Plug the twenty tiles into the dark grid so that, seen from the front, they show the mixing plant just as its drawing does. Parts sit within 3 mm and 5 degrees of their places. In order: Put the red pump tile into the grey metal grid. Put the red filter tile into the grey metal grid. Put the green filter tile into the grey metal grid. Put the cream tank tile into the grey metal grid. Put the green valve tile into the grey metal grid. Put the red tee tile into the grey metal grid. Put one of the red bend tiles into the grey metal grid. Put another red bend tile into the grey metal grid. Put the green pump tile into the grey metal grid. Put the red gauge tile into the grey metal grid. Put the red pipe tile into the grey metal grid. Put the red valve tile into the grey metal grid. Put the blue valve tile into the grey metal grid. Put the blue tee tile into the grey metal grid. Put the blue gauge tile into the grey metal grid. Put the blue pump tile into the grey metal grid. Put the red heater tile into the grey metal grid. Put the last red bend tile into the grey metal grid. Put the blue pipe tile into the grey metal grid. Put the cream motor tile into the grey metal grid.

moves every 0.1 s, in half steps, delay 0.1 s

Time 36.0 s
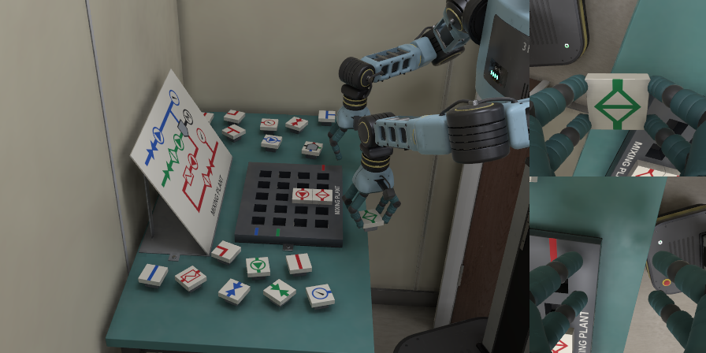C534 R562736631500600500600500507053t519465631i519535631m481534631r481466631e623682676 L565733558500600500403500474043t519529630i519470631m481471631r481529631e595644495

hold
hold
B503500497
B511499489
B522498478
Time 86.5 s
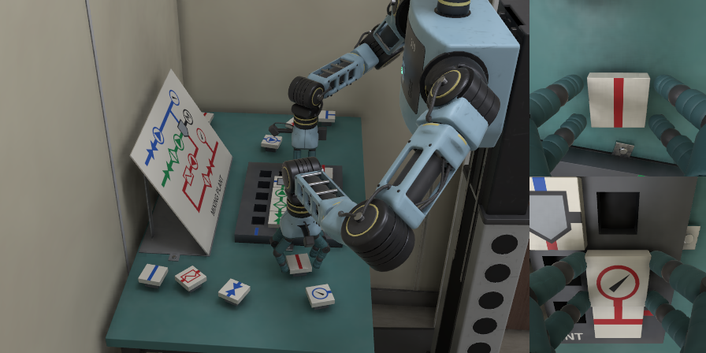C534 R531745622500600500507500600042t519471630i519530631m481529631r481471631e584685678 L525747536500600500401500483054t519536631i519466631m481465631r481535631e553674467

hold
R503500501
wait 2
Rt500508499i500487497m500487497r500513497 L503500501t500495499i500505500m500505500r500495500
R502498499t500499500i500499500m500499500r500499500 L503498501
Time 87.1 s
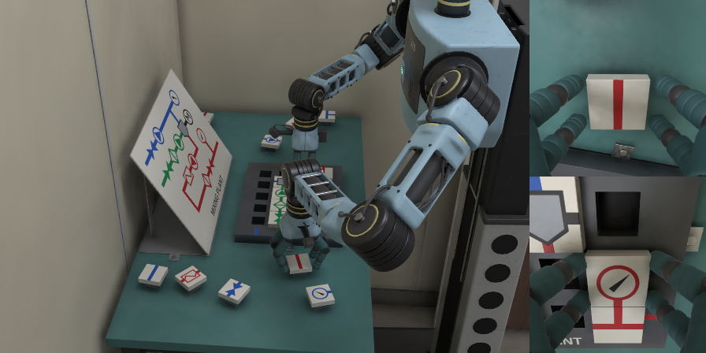C534 R531746623500600500507500600042t519471630i519530631m481529631r481470631e584685678 L525747536500600500401500483053t519535631i519466631m481465631r481535631e553674467

Rt500498500i500502500m500502500r500498500 L504482502t500495500m500505500r500495500
R500494500t500496500i500504500m500504500r500496500 L504462507t500495500i500505500m500505500r500495500
R500478504m500504500 L508450521t500498500i500504500
R500460516e503488512 L514450538500502500500t500492498i500514497m500513497r500487497
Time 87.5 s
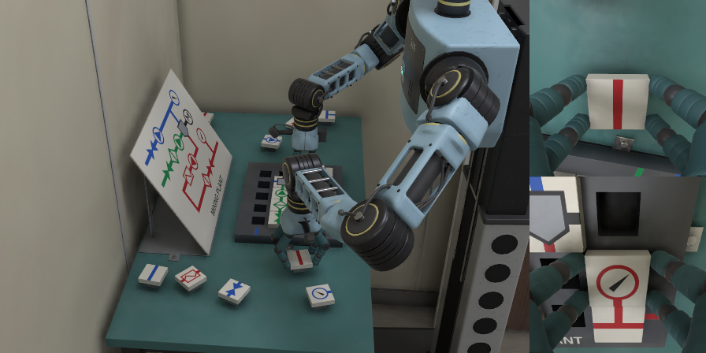C534 R531746623500600500507500600049t519468631i519533631m481532631r481467631e584685678 L525743537499600500401499483045t519531631i519469631m481469631r481531631e553674467

R500454547500510500500i500502500 L518458554500506500500t500486497i500523494m500523494r500478494
R498460578500524500500t500499500r500499500 L523468566500510500500t500484495i500526492m500526492r500475492
R497472604500552500500 L525478569500512500500t500484496
R495484617500578500500 L525486574500512500500m500524493
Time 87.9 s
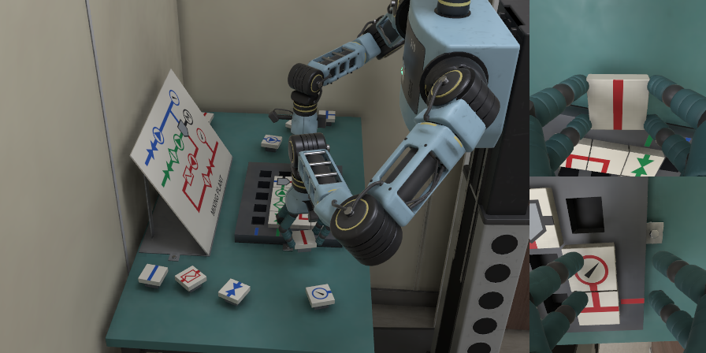C534 R531739631500600500515500599052t519466631i519535631m481534631r481466631e586680683 L528737546499600500401499487043t519529630i519471631m481471631r481530631e549675472

R494490620500604500500t500499500e542432543 L525492574500514500500r500476493
R495494621502622499500e540442532 L524496572500514500500
R497496620502632499500e539452523 L524496572500514500500
R495498621503636501500e540468513 L526498571502514499500
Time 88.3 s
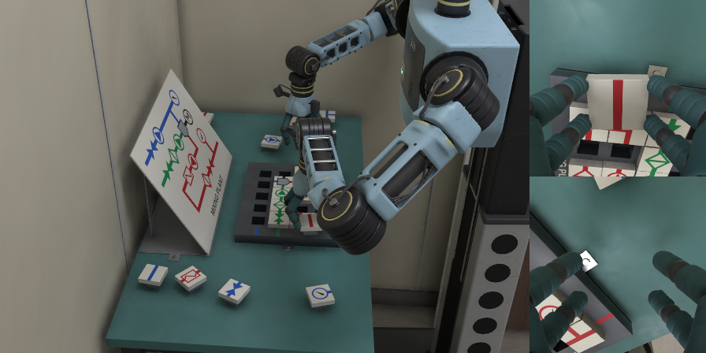C534 R530737652500600499570500571053t519465631i519535631m481534631r481466631e593668691 L532735559499600499400499495042t519529630i519471631m481471631r481529631e544678482

R495498621503636501500e540488502 L527498572502514499500
R497498620503634501500e542510492 L527500572502514499500
R499500619502628499500 L526500571501512502500
R498504615502616499500 L526502571501510502500
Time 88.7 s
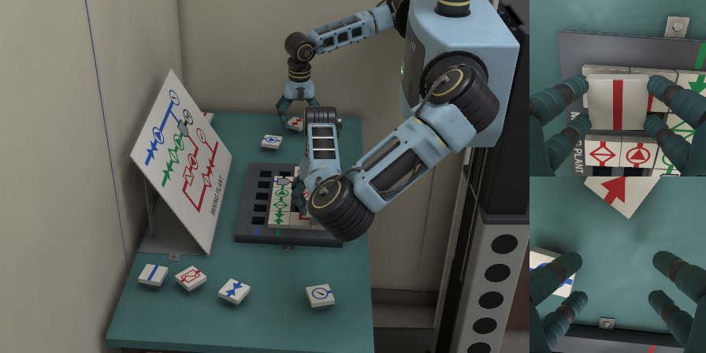C534 R529737673500600499600500498053t519465631i519535631m481534631r481466631e601664692 L536735572500600500400500503042t519529630i519471631m481471631r481529631e541681494

R499512596502588499500 L523504566501508502500
R501516572504560500500 L520506558
R501514541504532500500 L514504536
R500506516503514501500 L509502515502502499500
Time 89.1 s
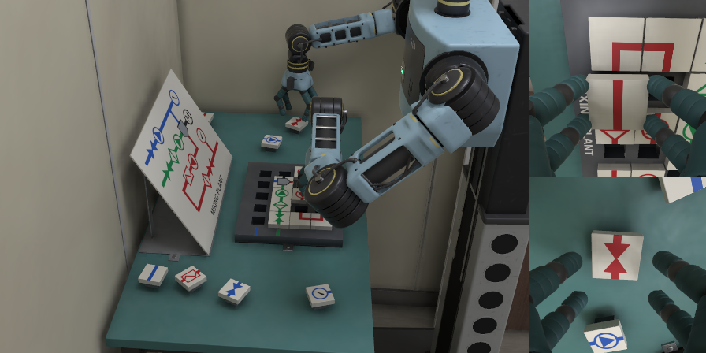C534 R529739690500600500586500449053t519465631i519535631m481534631r481466631e604668690 L540736583500600499400500508042t519529630i519471631m481471631r481529631e540683506

hold
hold
hold
hold
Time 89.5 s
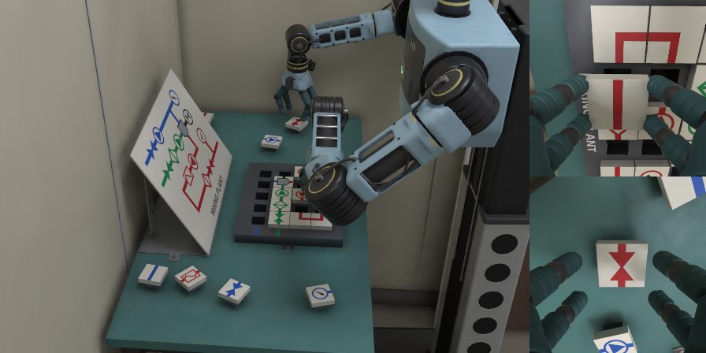C534 R528740691500600500584500446053t519465631i519535631m481534631r481466631e604669689 L541737584500600500400500508042t519529630i519471631m481471631r481529631e540683508

R504512495 L501512497
R507524491 L501524497
R507532491500502500500 L500530496
R504532495 L501530497
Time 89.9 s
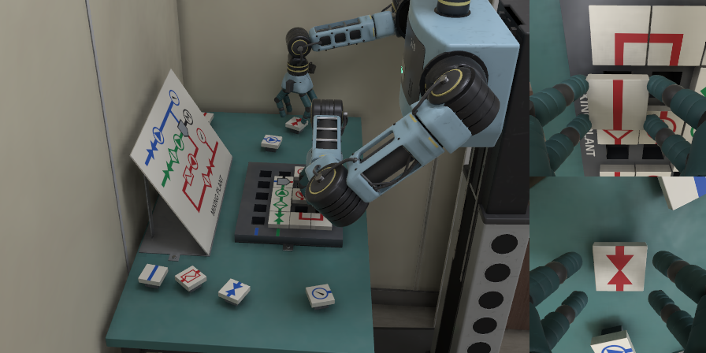C534 R529743690500600500584500446053t519465631i519535631m481534631r481466631e604669689 L541739584500600500400500508042t519529630i519471631m481471631r481529631e540684508

R503528498 L501532497
R502520499 L503532498
R503512498 L503524498
hold
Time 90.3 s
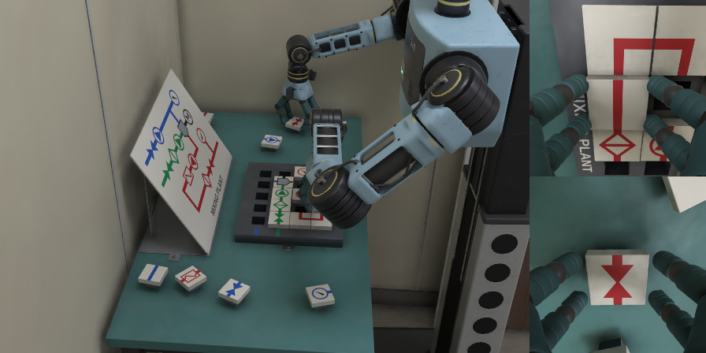C534 R529747690500600500584500446053t519465631i519535631m481534631r481466631e603671688 L541745584500600500400500508042t519529630i519471631m481471631r481529631e542685508

L501504497
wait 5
R501496497
hold
hold
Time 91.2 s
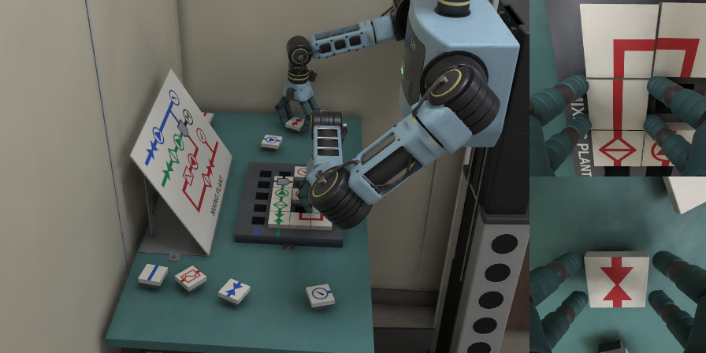C534 R529748690500600500584500446053t519465631i519535631m481534631r481466631e603671688 L541746584500600500400500509042t519529630i519471631m481471631r481529631e542685508

hold
Rt500505500i500495500m500495500r500505500 L501498497t500489498i500519495m500519495r500482496
R502496496 Lt500496499i500507499m500506499r500494499
R503480493i500495500m500495500 Lt500501500i500499500m500499500r500501500
R503460486500498500500t500505500i500495500m500499500r500505500 L501494497t500503500i500497500m500497500r500503500
